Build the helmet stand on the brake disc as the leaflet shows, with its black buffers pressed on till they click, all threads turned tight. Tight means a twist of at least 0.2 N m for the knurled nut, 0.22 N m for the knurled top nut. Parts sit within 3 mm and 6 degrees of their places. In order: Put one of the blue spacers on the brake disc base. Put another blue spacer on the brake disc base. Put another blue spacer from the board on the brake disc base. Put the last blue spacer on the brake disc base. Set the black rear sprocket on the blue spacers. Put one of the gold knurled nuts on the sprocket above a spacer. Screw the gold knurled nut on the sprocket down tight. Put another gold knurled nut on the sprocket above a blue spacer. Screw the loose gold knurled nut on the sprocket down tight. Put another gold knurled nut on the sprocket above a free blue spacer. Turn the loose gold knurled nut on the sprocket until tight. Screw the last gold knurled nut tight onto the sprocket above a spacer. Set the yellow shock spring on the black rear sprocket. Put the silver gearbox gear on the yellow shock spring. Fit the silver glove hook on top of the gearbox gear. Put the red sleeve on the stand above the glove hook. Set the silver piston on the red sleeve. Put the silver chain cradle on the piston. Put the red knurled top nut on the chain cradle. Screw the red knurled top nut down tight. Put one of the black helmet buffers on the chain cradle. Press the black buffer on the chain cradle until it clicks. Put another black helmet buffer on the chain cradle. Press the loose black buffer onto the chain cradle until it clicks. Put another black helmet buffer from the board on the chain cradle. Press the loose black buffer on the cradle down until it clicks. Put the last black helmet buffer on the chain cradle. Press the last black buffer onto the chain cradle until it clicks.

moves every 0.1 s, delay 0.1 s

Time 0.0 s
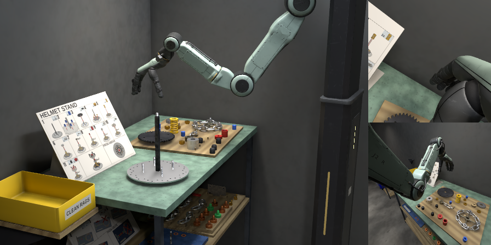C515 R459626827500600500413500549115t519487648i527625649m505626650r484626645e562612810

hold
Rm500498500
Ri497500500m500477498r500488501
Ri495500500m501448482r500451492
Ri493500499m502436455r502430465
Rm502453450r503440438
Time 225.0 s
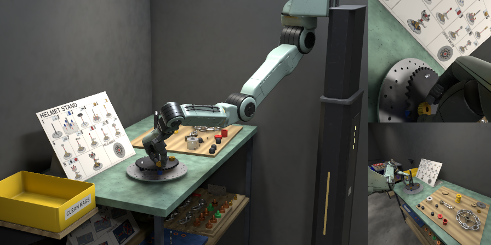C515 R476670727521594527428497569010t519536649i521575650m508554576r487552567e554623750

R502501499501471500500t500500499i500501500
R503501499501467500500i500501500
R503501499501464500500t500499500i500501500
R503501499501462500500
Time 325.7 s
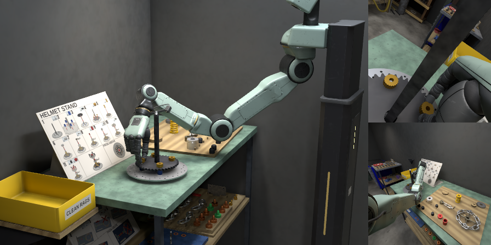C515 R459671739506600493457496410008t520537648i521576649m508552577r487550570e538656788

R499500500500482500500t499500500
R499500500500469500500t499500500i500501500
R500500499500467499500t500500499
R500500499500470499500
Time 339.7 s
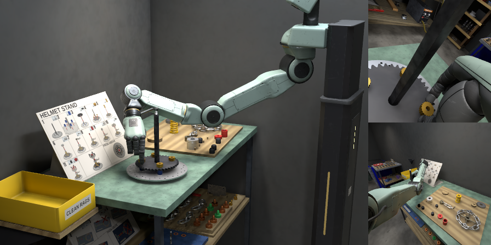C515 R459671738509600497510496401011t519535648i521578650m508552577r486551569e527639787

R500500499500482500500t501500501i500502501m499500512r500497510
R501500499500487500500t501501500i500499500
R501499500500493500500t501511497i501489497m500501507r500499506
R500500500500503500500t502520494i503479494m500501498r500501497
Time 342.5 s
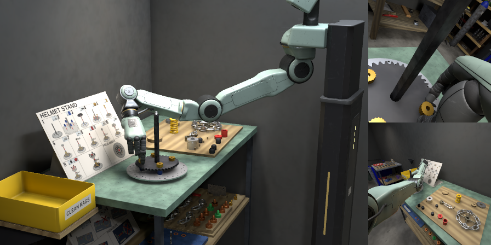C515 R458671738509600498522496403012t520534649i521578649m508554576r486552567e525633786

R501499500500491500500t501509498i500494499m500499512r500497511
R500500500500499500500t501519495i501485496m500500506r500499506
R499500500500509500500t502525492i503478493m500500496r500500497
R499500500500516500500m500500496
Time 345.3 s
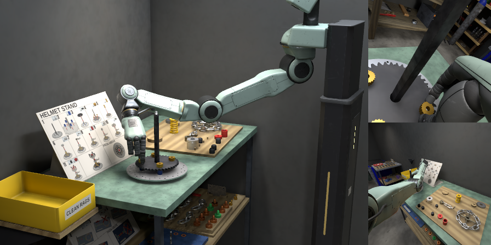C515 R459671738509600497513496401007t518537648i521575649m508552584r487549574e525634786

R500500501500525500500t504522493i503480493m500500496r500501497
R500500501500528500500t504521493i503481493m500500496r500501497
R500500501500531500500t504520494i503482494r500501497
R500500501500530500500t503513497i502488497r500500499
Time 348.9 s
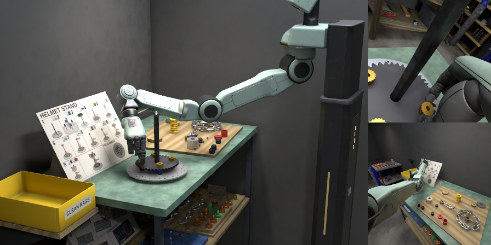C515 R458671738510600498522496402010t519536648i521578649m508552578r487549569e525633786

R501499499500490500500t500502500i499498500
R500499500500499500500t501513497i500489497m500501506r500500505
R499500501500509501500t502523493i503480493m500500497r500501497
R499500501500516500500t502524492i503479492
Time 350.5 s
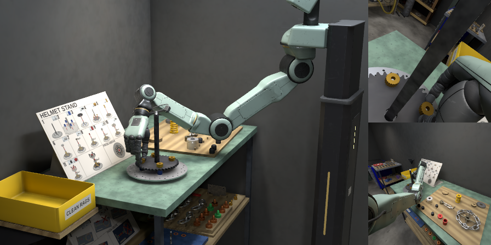C515 R458671739507600494471496404011t519535648i521578650m508552579r487550571e536654788

R501500499500471500500
R501499499500475500500i500499499
R500499500500479500500
R499499500500481500500
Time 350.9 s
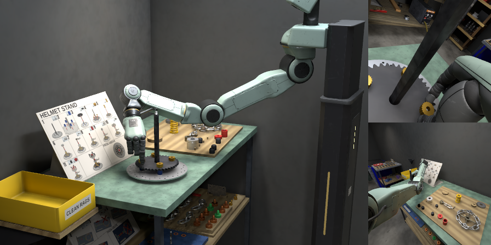C515 R459671738509600497513496401011t519535648i521578649m508552579r487550571e527638786

R500499499500483500500t501505499i500497500m500500510r500498508
R501499499500489500500t501514496i501488497m500500507r500499505
Rt503523493i503479494m500501501r500500501
R500500500500506500500t503525492i503479493m500500496r500500497
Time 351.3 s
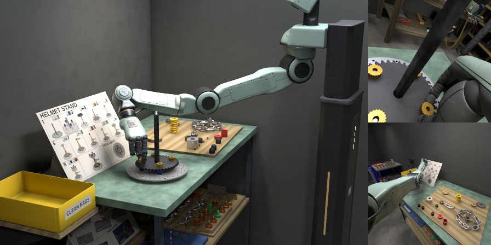C515 R459671738510600499533496406009t519536648i521576649m508552587r487549577e522625784

R499499500500514500500m500500496r500500497
R500500501500517500500m500500496r500500497
R500500501500519500500m500500496r500501497
R500499500500522500500t502524492m500500496r500501497
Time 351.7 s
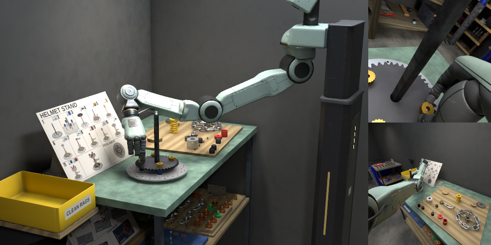C515 R459671738509600498513496401008t520537648i521576649m509552581r487549572e525634786

R500500501500525500500m500501497r500501497
R500500501500528500500
R500500501500531500500m500501498r500501498
R500500501500529501500
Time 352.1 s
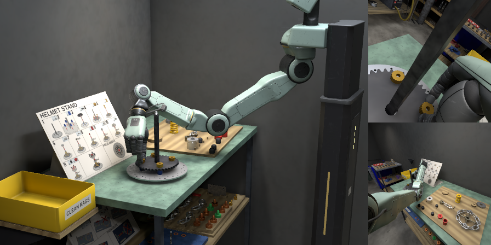C515 R459671738508600494474497404008t519537648i521576649m509553577r487550569e533649788

R500499500500517501500t502523492m500501499r500501498
hold
R499500500
Rt502522493i503481494
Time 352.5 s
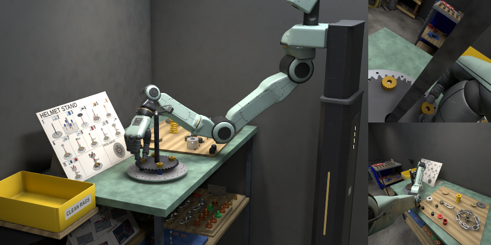C515 R459671738506600493454496412008t519537648i521576649m509554576r487552567e539657788

R499499500500500500500t501514496i502487496
R499499500500502500500t500503499i500497499
R499500500500499500500t500499500i500501500
R499500500500484500500
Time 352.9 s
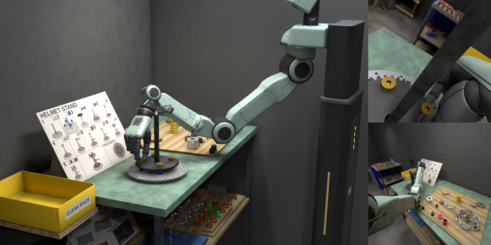C515 R459671738506600493452496412010t519536648i521577649m509554576r487552567e539658788

R499500500500471500500i500501500
R499500500500468499500t500500499
R500500499500470499500
R501499499499473500500
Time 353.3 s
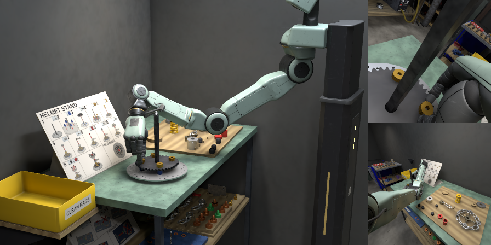C515 R458671739508600496490497401012t520535648i521578649m509554576r487552567e532648788

R501499500499478500500t499501500
R500499500500481500500t500497501i500501501m499498514r500497512
R500499499501482500500t500502500i500498500m499498513
R500499499500486500500t501510498i501490498m500499508r500498507
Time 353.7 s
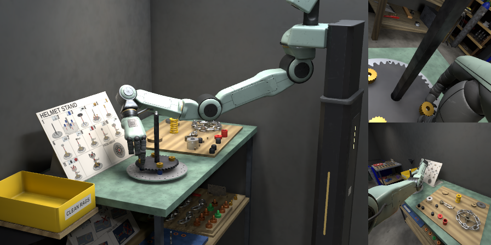C515 R458671738510600498524496403013t519534648i521579650m508552583r487549573e524632785

R500499500500492500500t502521494i503480494m500501497r500501498
R500500501500502501500t503524492i504478492m500500496r500500496
R500500500500512501500t502522493m500500496r500500497
R500499501500517500500t502523493i503478493m500500496r500500497
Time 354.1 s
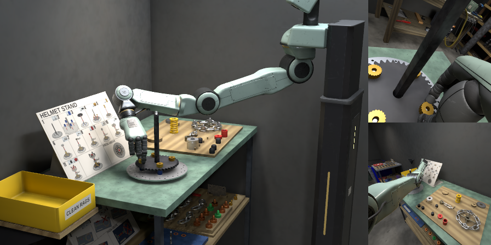C515 R458671738509600499529496404007t520537648i522575649m508552584r487549574e522625784

R500500501500518500500r500501497
R500500501500521500500t504523493m500500496r500501497
R500500501500524500500t504521493i504480493m500500496r500501497
R500500501500526500500t504517495i503483494r500501497
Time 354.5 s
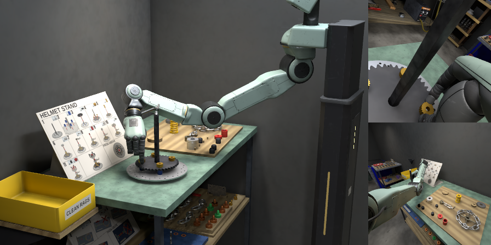C515 R459671738508600496499496400007t518538648i521575650m508552579r487550571e528641787

R500500501500530500500t503515496i502486495m500501498
R500500501500532500500t503511497i501489497r500501499
R500500501499524500500t501505499i501495499
R500500500500511500500t499500500i501500500m500499501r500499501
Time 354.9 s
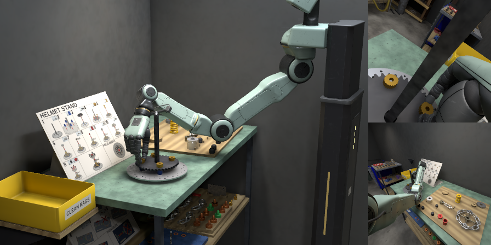C515 R459671739506600493456496410009t519537648i521576650m508553577r487551568e537655788

R500500500500492500500r500499501
R499500499500474500500t499500500i500501500
R499500499500467500500t500500499
R500500499500468500500t500499500i500501500
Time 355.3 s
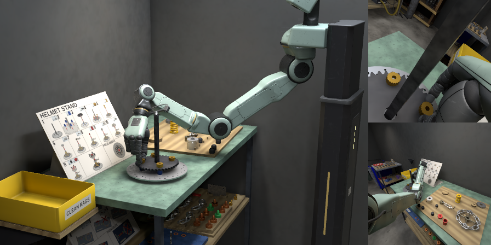C515 R458671738507600494475496403011t519535649i522578650m508552577r487550569e535653788

R500500500500472500500
R500499500500477500500t500499500
R500499500500480500500i500499500
R500499499500481500500i500499500
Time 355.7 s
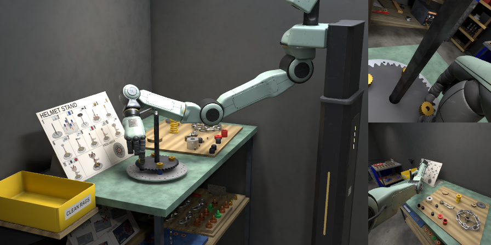C515 R458671738509600497515496401012t519534648i522579650m508552577r487550569e526637786

R501499499500484500500t501503500i499497500m500500512r500498511
R501499500500490500500t501504500i499496499r500498510
R500500500500499500500t502513497i501487496m500501506r500500505
R499500500500510500500t502522493i503479492m500500497r500501497
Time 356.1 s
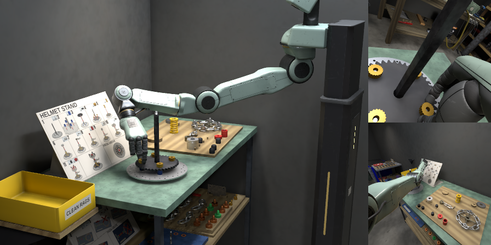C515 R459671738510600499534496406010t519535648i521577650m508552588r487548578e522624784

R500500501500516500500t503523492i504478492
R500500501500517500500t503524492i504478492m500500496r500500497
R500499501500520500500m500500496r500500497
R500499501500523500500m500500496r500501497
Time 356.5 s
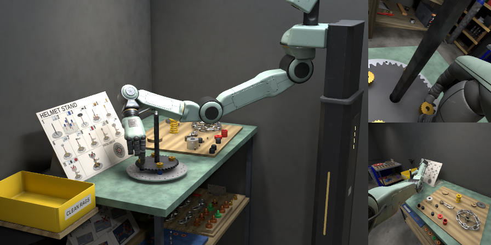C515 R458671738509600497511496401008t519537648i522575649m508552583r487549574e525635786

R500500501500526500500m500500496r500501497
R500500501500529500500t503522493m500500496r500501497
R501500501500532500500
R500499501500527500500t501511497i500489497m500500499r500500499
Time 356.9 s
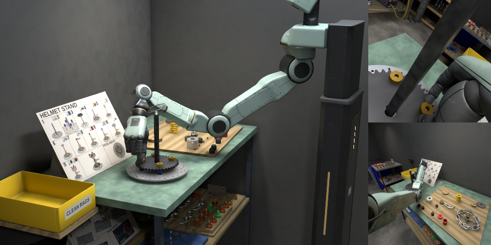C515 R458671738507600494470496405008t519537648i522575649m508552578r487550570e533650788

R500499500500516500500t500499500i500499500m500500502r500500502
R500500500500498500500i500501500
R500500500500478500500
R499500500500468500500t500500499
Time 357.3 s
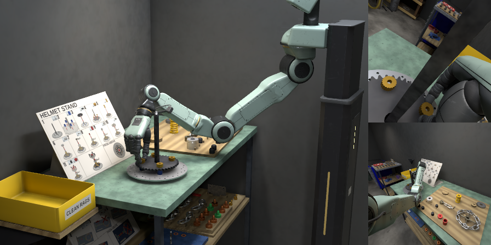C515 R459671738506600493459496409010t519535648i522577650m508552579r487550571e538657788

R499500499500468500500
R500499499500470500500
R501499500500475500500
R501499500500479500500t500501501
